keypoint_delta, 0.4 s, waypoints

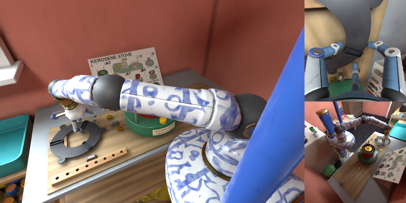R -358 551 599, 3 96 27, 12 -27 96, 71, tips 0 -43 147, 38 22 147, -38 22 147. Base. Camera 1366, -2 58 81, 100 3 0

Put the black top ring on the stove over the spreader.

R500503500503492526497506477t500514500i488493500m512493500 B500500500
